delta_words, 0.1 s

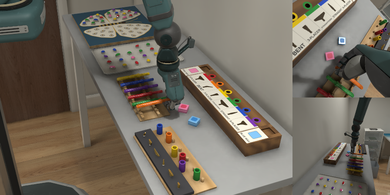R 69 698 1060, -16 81 57, 28 59 -76, 5, tips 15 37 124, 21 57 125, 4 58 126. Base. Camera 747, 0 55 84, 100 1 0

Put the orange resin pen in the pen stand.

R right 10 up 35 away 7 tipnear 1 cw 2 tipright 10 close 5t501514495i499491496m501494497
